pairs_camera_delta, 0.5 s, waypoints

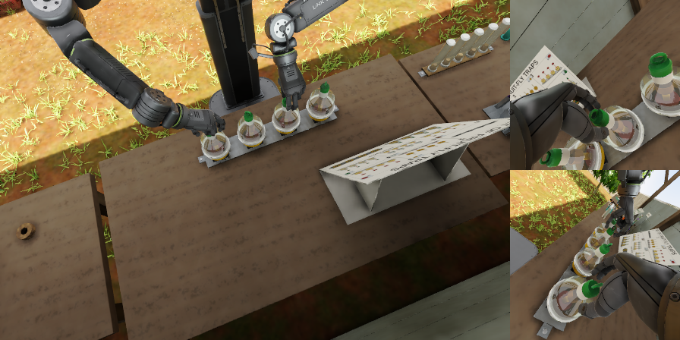R -137 -117 804, 8 38 92, 95 -29 4, 52, tips 12 6 104, 20 72 105, 5 72 105, -8 33 55, -18 32 50. L 97 -208 819, 8 37 92, -34 -86 38, 34, tips 13 -16 104, 20 -62 105, 5 -63 105, -8 -34 55, -18 -33 50. Base. Camera 841, -8 -38 -92

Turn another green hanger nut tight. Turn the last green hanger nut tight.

R: position x=+0 y=+0 z=+1 grip=-1 thumb thumb_x=+0 thumb_y=+0 thumb_z=+0 index index_x=+0 index_y=+0 index_z=+0 middle middle_x=+0 middle_y=+0 middle_z=+0 ring ring_x=+0 ring_y=+0 ring_z=+0 little little_x=+0 little_y=+0 little_z=-1 | L: position x=-1 y=+1 z=+0 rotation rx=+0.0 ry=+1.2 rz=+2.4 grip=-16 thumb thumb_x=+0 thumb_y=-9 thumb_z=+0 index index_x=+0 index_y=+6 index_z=+0 middle middle_x=+0 middle_y=+9 middle_z=+0 ring ring_x=+0 ring_y=+0 ring_z=+0 little little_x=+0 little_y=+0 little_z=-1 | base forward=+0 left=+0 turn_left=+0.0
